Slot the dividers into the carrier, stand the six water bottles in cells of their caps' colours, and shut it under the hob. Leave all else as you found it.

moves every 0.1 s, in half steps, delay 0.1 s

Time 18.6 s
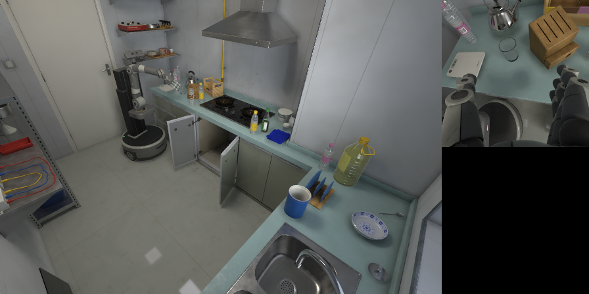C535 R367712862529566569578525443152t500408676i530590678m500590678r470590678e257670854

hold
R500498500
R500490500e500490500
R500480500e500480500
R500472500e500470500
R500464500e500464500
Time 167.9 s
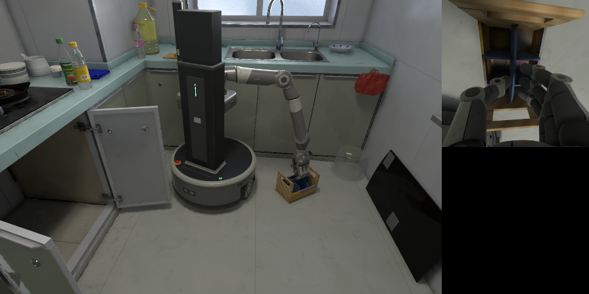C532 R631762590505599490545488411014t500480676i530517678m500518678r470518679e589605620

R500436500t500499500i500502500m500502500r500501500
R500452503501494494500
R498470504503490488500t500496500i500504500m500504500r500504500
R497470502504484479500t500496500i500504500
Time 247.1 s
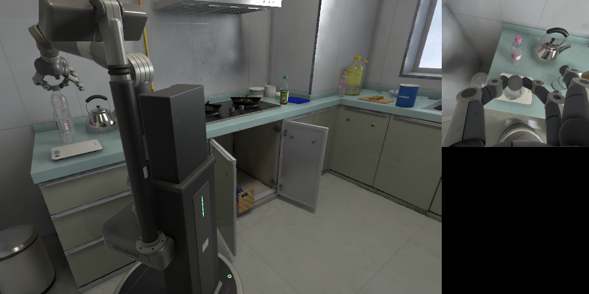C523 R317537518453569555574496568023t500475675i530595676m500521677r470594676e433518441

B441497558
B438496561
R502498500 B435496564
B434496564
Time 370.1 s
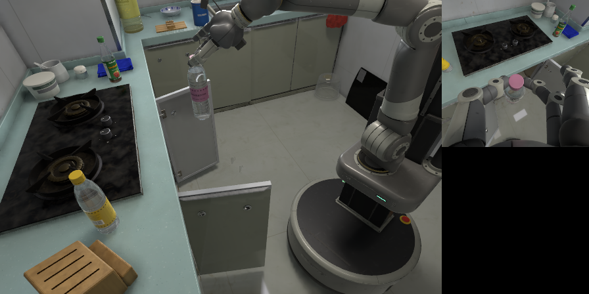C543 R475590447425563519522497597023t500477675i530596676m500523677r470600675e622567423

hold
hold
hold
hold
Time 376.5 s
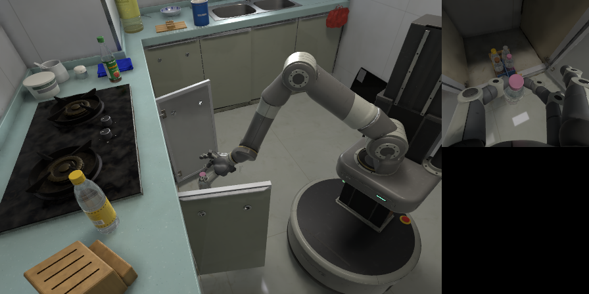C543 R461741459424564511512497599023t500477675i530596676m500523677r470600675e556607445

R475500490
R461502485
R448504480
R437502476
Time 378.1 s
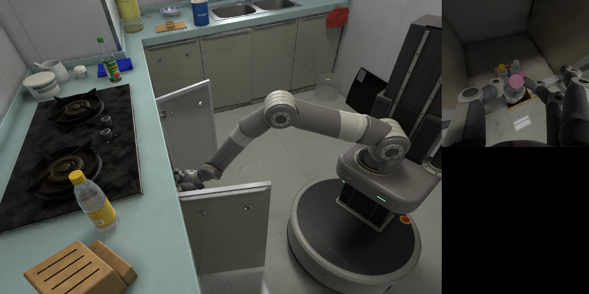C543 R425754446424564511512496599023t500477675i530596676m500523677r470600675e540632430

R505530503
R506530501
R506526501
R504528501
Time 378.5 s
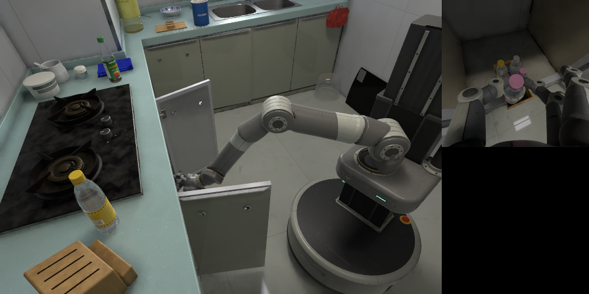C543 R426762446424564511512496599023t500477675i530596676m500523677r470600675e538638431

R502530501
R502532501
R503530503
R503532503
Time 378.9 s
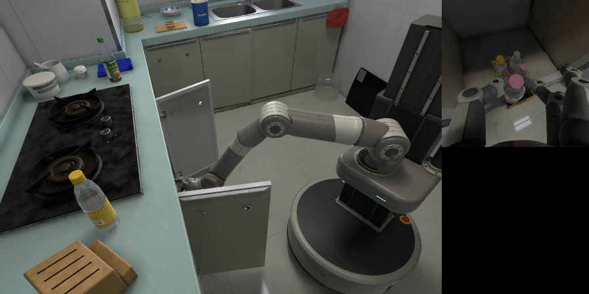C543 R426770447424564511512496599023t500477675i530596676m500523677r470600675e536645432

R501534504
R500536502
R500540502
R500554500
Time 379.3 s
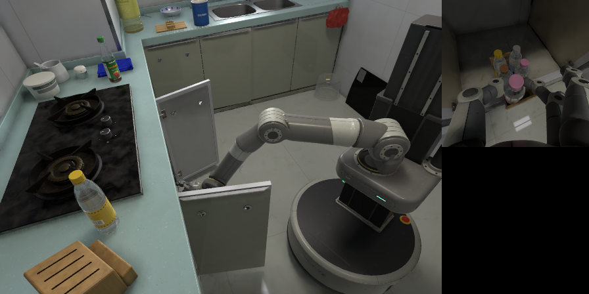C543 R426779447424564511512496599023t500477675i530596676m500523677r470600675e535653433

R501566498
R501564496e496562491
R500554498
R500538498
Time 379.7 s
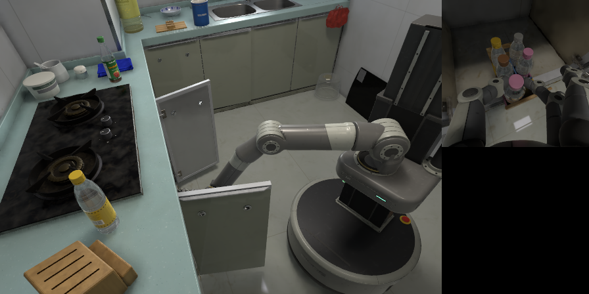C543 R426792447424564511512496599023t500477675i530596676m500523677r470600675e534664432

R502526500
R502510500
hold
hold
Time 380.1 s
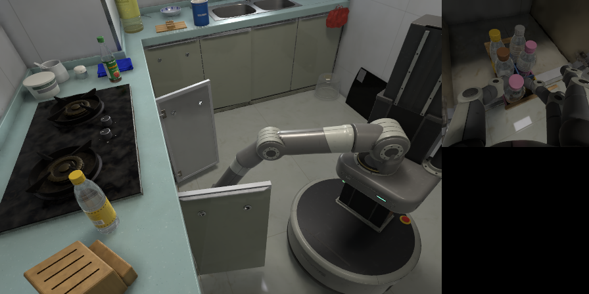C543 R426797447424564511512496599023t500477675i530596676m500523677r470600675e534671432

R500496500
hold
hold
R500498500t500512496m500480493
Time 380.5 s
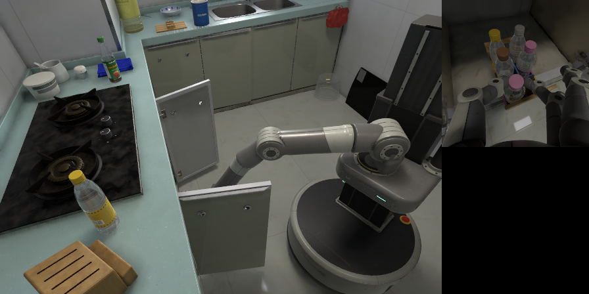C543 R426797447424564511512496599023t500477675i530596676m500523677r470600675e534671432

Rt500500499m500499500
Rt500499500m500501500
Rt500498500m500502500
Rt500497500m500503500
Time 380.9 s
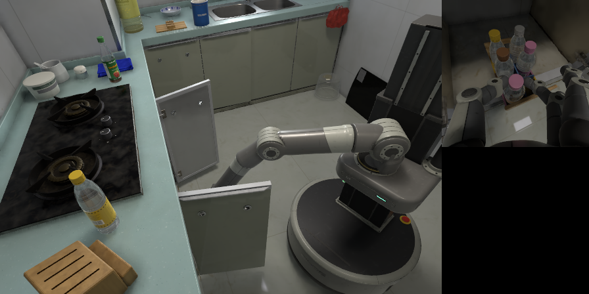C543 R426797447424564511512496599028t500475676i530596676m500526678r470600675e534671432

Rt500494500i500508496m500504500r500507496
Rt500494500i500517490m500504500r500514491
Ri500517490m500502500r500514491
Ri500516489r500513491
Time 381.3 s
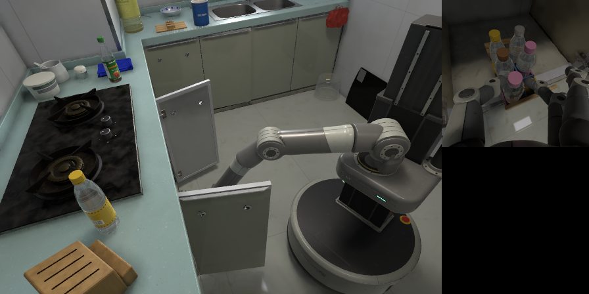C543 R426797447424564511512496599038t500469676i530610668m500530678r470611668e534671432

Ri500513490r500512491
R502492500i500510492r500509493
R504478499
R504462499r500503497
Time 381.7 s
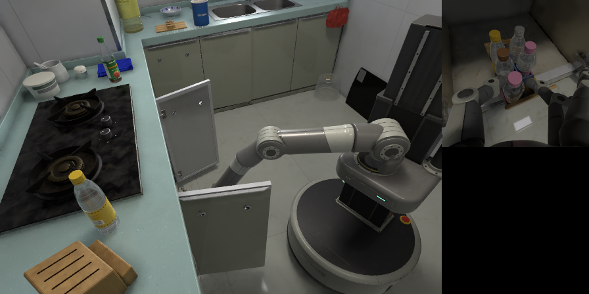C543 R427795447424564511512496599039t500468676i530624658m500530678r470622659e534668432

R506454499i500501499r500502498
R511450502t500496500m500504500
R517448504
R526436504t500496500m500504500
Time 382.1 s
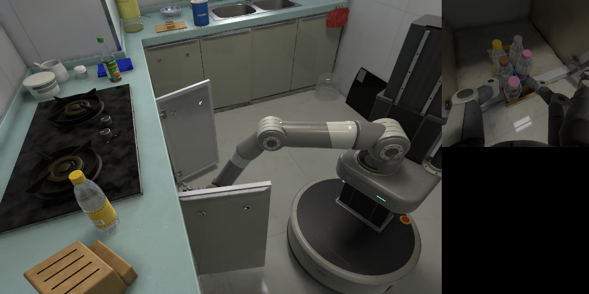C543 R429784447424564512512496599044t500466676i530624657m500532678r470624657e535656433

R534416504500500498500
R540398503499500496500e524386498
R539388499499500494500
R537384491500498492500
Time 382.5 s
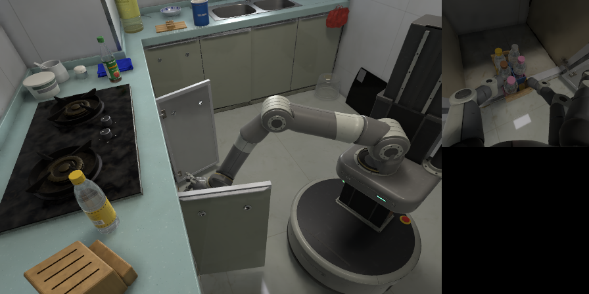C543 R438762447425566511512496599048t500463676i530625657m500534678r470624657e540632433

R536384487500498492500
R532384480500498492500
R529384475500498492500
R528384471500496492500
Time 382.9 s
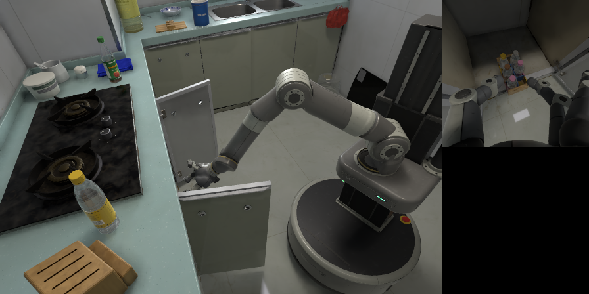C543 R445736443429569510510495599048t500463676i530625657m500534678r470624657e552608429

R527384467498496492500
R526386461498494492500
R524388455500494492500
R523390451500494492500
